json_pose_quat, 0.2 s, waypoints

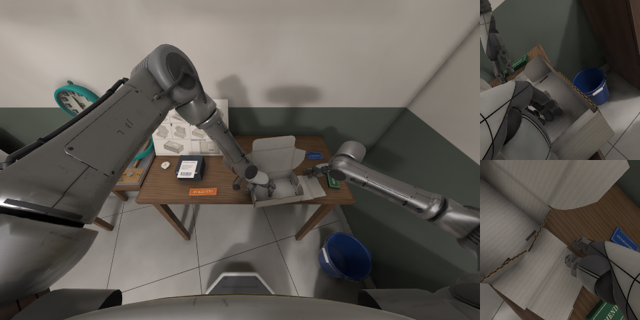R 520 -361 845, -40 -8 -91, 89 18 -41, 39, tips 30 105 101, 29 155 104, 5 166 110, -19 157 105. L 506 -86 820, 1 3 -100, 0 100 3, 90, tips 10 2 134, 25 -104 135, 6 -105 135, -11 -104 132. Base. Head 0 49. Camera 132 -2 1479, 66 0 -75, 0 -100 0
{"right": {"position": [0.520, -0.361, 0.845], "rotation": [0.132, -0.620, -0.756, 0.162], "gripper": 0.039, "thumb": [0.030, 0.105, 0.101], "index": [0.029, 0.155, 0.104], "middle": [0.005, 0.166, 0.110], "ring": [-0.019, 0.157, 0.105]}, "left": {"position": [0.506, -0.086, 0.820], "rotation": [0.004, -0.001, 1.000, 0.016], "gripper": 0.090, "thumb": [0.010, 0.002, 0.134], "index": [0.025, -0.104, 0.135], "middle": [0.006, -0.105, 0.135], "ring": [-0.011, -0.104, 0.132]}, "base": [0.000, 0.000, 0.000], "head": [0.000, 0.850]}

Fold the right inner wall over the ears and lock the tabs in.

{"right": {"position": [0.516, -0.361, 0.837], "rotation": [0.135, -0.629, -0.749, 0.160], "gripper": 0.040, "thumb": [0.031, 0.104, 0.101], "index": [0.029, 0.154, 0.105], "middle": [0.005, 0.165, 0.110], "ring": [-0.019, 0.156, 0.105]}, "left": {"position": [0.504, -0.083, 0.812], "rotation": [-0.001, -0.001, 0.999, 0.034], "gripper": 0.087, "thumb": [0.010, 0.003, 0.134], "index": [0.025, -0.105, 0.135], "middle": [0.006, -0.099, 0.138]}}
